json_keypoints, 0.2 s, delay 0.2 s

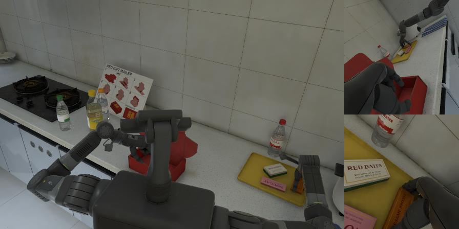R 613 -499 819, -1 0 -100, 95 -32 -1, 96, tips 15 -12 123, 21 104 125, 3 103 125, -13 103 122, -27 95 107. L 413 171 944, 10 -35 -93, -32 88 -36, 19, tips 15 -23 124, 16 -71 125, 6 -43 75, -10 -40 66, -21 -39 59. Base. Camera -428 -145 1702, 84 21 -51, 27 -96 4
{"right": {"points": [613.9, -499.5, 939.0, 557.9, -480.7, 819.5, 667.8, -517.6, 818.4], "thumb": [15.1, -11.8, 123.1], "index": [20.7, 104.1, 124.7], "middle": [3.4, 103.2, 125.3], "ring": [-12.8, 103.5, 121.8], "little": [-27.0, 94.8, 107.0]}, "left": {"points": [400.1, 213.0, 1056.2, 406.5, 188.3, 937.4, 418.8, 154.2, 951.5], "thumb": [15.2, -23.2, 124.0], "index": [15.5, -70.7, 125.0], "middle": [5.9, -43.5, 74.6], "ring": [-10.0, -40.0, 65.8], "little": [-21.5, -38.7, 59.5]}, "base": [0.0, 0.0, 0.000]}

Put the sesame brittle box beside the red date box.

{"right": {"points": [614.5, -499.6, 949.3, 564.1, -482.7, 829.6, 664.0, -516.2, 829.1], "thumb": [14.5, 15.1, 127.7], "index": [20.1, 92.5, 127.6], "middle": [3.7, 92.7, 126.1], "ring": [-12.7, 99.5, 122.5], "little": [-27.8, 98.1, 105.1]}, "left": {"points": [400.5, 212.7, 1056.1, 407.0, 188.0, 937.2, 419.3, 153.8, 951.4], "thumb": [15.4, -23.5, 124.0], "index": [15.3, -71.4, 125.0], "middle": [6.3, -43.8, 75.2], "ring": [-10.0, -40.0, 65.7], "little": [-20.8, -38.9, 58.7]}, "base": [0.1, -0.1, 0.000]}
